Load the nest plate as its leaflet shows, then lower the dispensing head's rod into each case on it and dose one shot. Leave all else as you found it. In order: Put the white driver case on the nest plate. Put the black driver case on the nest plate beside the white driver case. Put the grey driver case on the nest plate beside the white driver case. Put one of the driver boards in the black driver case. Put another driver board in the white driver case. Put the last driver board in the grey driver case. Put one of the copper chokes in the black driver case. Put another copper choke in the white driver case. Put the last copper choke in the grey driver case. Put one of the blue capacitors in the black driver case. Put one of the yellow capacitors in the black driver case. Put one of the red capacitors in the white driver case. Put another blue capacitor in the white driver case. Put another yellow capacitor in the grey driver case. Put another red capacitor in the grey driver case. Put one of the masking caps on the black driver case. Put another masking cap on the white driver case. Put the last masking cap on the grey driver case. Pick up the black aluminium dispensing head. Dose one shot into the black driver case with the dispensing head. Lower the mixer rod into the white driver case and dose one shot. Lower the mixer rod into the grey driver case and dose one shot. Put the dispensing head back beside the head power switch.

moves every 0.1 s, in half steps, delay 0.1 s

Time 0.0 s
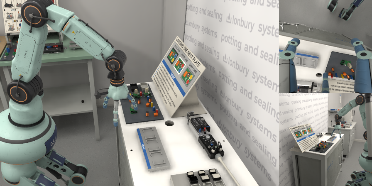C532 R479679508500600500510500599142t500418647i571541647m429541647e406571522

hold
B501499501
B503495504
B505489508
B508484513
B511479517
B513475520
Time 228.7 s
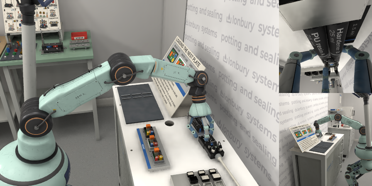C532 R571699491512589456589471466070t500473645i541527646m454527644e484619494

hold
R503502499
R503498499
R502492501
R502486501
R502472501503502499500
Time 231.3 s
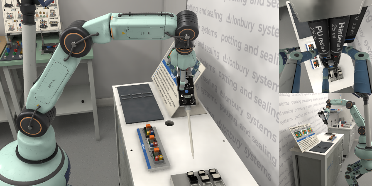C532 R541623491507590542582519446070t500474645i539528647m453528644e452579471

R436454499533504500500
R436458499533504500500
R441464499531504501500
R443466499531504501500
R445470500532504499500
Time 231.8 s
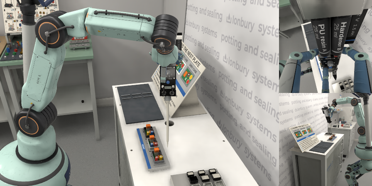C532 R524612492509575566580534450069t500474645i537530647m453528644e435571470

R450474500532504499500
R454478501530502498500
R460482500530502498500
R467484500532504499500
R471488500529504500500
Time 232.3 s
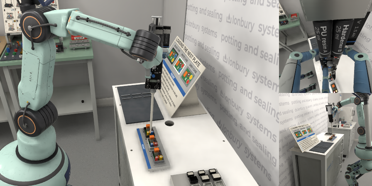C532 R512607493512553584578546459069t500474645i535531646m453528644e424567472

R477492502527504499500
R483494501523502498500
R488494500518502498500
R493496500513502499500
R494498501507500500500
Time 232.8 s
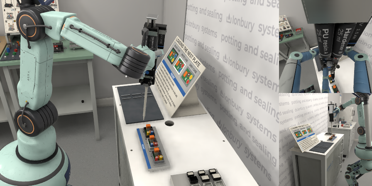C532 R507605494516534593577554467069t500474645i534532646m453528644e421566473

hold
R498496499501500498500
hold
R498496499501500498500
hold
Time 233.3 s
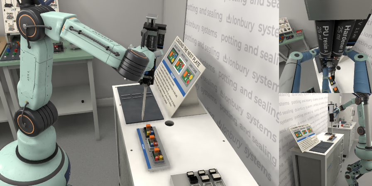C532 R507605494516532593577555468069t500474645i534532646m453528644e421566473

hold
Rm496502501
hold
Rm496502501
Rm496502501
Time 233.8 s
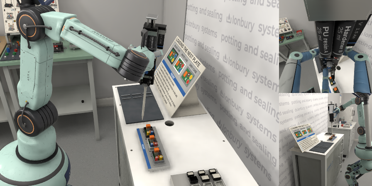C532 R507605494516532593577555468071t500474645i534532646m450529645e421566473

Rm496502501
R498496499501500498500m496502501
hold
hold
hold
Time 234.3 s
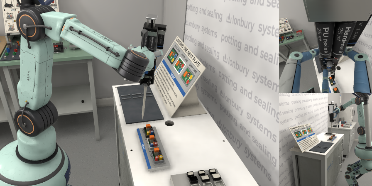C532 R507605494516532594577555468075t500474645i534532646m444532646e421566473

R498502499499500497500
R498508499501500496500
R498512499500498493500
R499514497500498493500
R497516498500498493500
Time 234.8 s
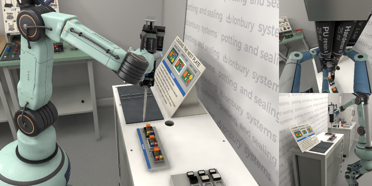C532 R507608494516532594579552469075t500474645i534532646m444532646e422567473

R497516498498500492500
R497512498500500493500
R498508499
R498502499499500497500
R498498499499500497500
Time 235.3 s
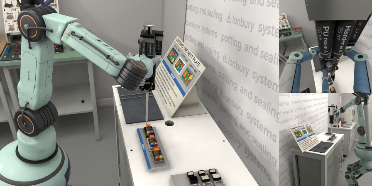C532 R507612494517531594582549469075t500474645i534533646m444532646e422567473

R498496499
hold
hold
hold
hold
hold
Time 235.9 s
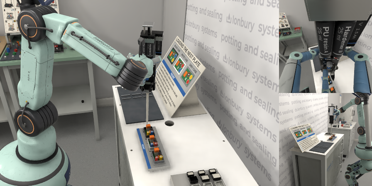C532 R507612494517531593582548469075t500474645i534533646m444532646e422567473

hold
R499496497
R498498496
R499498494
R499500494
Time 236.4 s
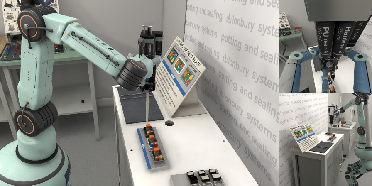C532 R506612493517531593582548469075t500474645i534533646m444532646e422567473

R499502494
R499502494
R498504496
R498506496
R498506499
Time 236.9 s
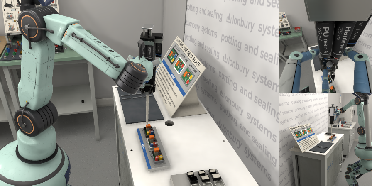C532 R506614492517531593582548469075t500474645i534533646m444532646e423567472

R500506500
R500506500
R498508499
R498508499
R498506499
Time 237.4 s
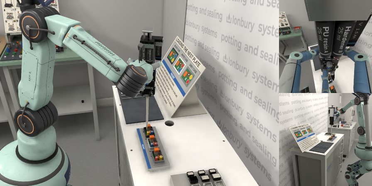C532 R506617492517531593582548469075t500474645i534533646m444532646e424567472

R498506499
R498506499
R500506500
R500506500
R498506499
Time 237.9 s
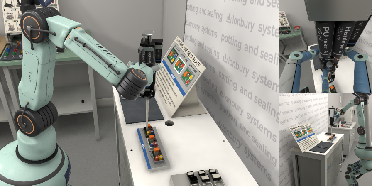C532 R507620492517531593582548469075t500474645i534533646m444532646e425567471

R499506497
R499504497
R498504499
R498504499
R498502499
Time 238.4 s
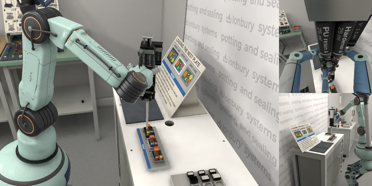C532 R506622492517531593582548469075t500474645i534533646m444532646e426567471

R500502500
R500504500
R498504499
R498502499
R500496500
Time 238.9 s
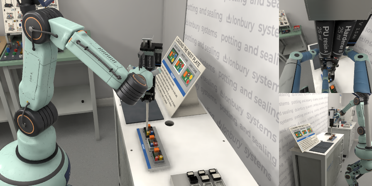C532 R506623492517531594582548469075t500474645i534532646m444532646e426568471

hold
hold
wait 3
R499498497
R499502497
R498502499
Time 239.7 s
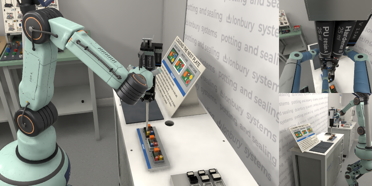C532 R507623492517531593582548469075t500474645i534532646m444532646e426568471

R500502500
R500502500
hold
hold
R500500500493500493500
R500498500486500488500
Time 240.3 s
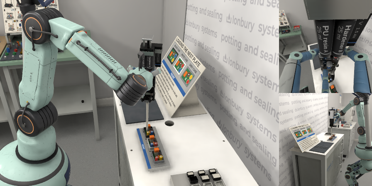C532 R506624492517531593582548469075t500474645i534532646m444532646e427568471

R500498500487500487500
R502500501491500485500
R503500499495500482500
R503500499497500483500
R503500499498502489500
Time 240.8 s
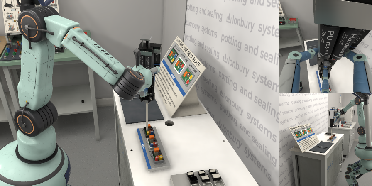C532 R507623492521537591587535466074t500471646i528532646m444532646e423567472

hold
hold
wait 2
R502502501507500493500
R502504501515500491500
R502504501514500493500
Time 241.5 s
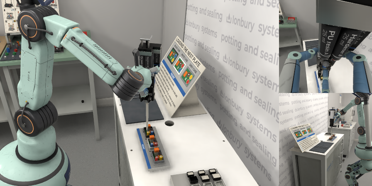C532 R507623492523534591588533466074t500470646i527532645m444532646e423567472

R502502501508498495500
R501502503505498496500
R501502503505500496500
R502502501505500496500
R502502501505500496500m499501500
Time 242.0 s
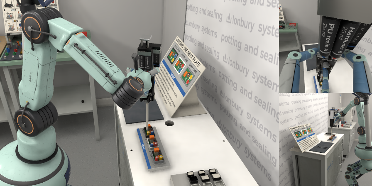C532 R507624492523525594589534470074t500470646i526532645m444532646e426567471

R502502501506500494500
R501502503506500494500m498502501
R501502503505500496500
R501502503505500496500
R501502503508500495500m501500501
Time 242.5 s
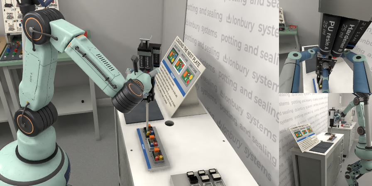C532 R507624492523520595590534471076t500470646i527532645m442533647e427568470

hold
R502496501498500499500m501499500
R502496501m502498500
Rm503498499
hold
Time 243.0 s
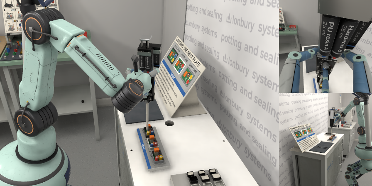C532 R507624492523521595589534471076t500470646i526532645m442533647e427568470

Rm504497500
Rm506497501
Rm507496503
hold
R500498500499500497500
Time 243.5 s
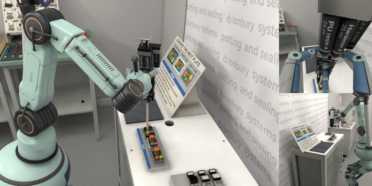C532 R507624492523520595589534471075t500470646i526532645m442533646e427568470

R502498501491500499500m501500500
R501498503483500501500
R501500503487500506500m502500499
R500502500497500508500
R501502498499500504500m499500500
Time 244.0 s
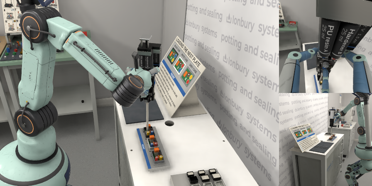C532 R507624492522529593588534468075t500470646i527532645m444533647e425567471

Ri485468490m499500500
R501500503500502500500i484468490
hold
hold
hold
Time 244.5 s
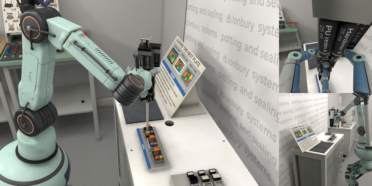C532 R507624492522529593587537468075t500470646i528531645m444533646e425567471

hold
R500502500
hold
hold
hold
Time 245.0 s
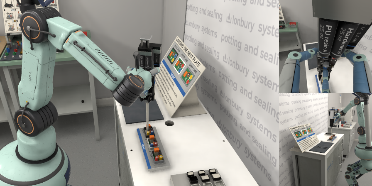C532 R507624492522529593587537468075t500470646i528531645m444533646e425567471

hold
hold
hold
hold
hold
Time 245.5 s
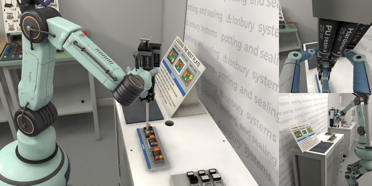C532 R507624492522529593587537468075t500470646i528531645m444533646e425567471

R500500500
hold
hold
hold
hold
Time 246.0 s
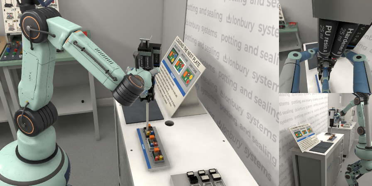C532 R507624492522529593587537468075t500470646i528531645m444533646e425567471

hold
hold
hold
hold
hold
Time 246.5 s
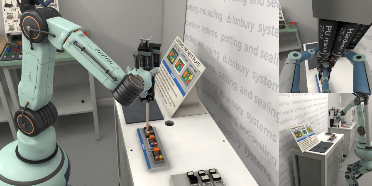C532 R507624492522529593587537468075t500470646i528531645m444533646e425567471

hold
hold
hold
R502496501498500499500
R502490501
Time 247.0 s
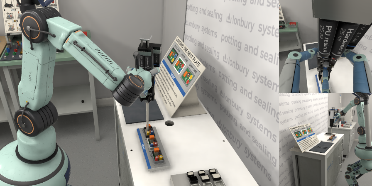C532 R507624492522530593587537468075t500470646i528531645m444533646e425567472

R500480500
R498468499
R498456496498500499500
R500450493
R501454484500504500500
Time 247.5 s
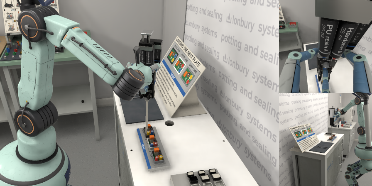C532 R507618492522531592587536467075t500471646i527532645m444533646e422567473

R503460473501508498500
R504472462501512498500
R505486456501512498500
R506498451501514498500
R507506452501514498500
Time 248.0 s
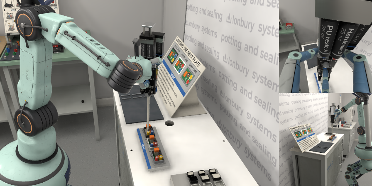C532 R508610484529531590584536460075t500471646i527532645m444533646e421566473

R504508462501512498500
R503506471498508499500
R502502482498506499500
R500498488
hold
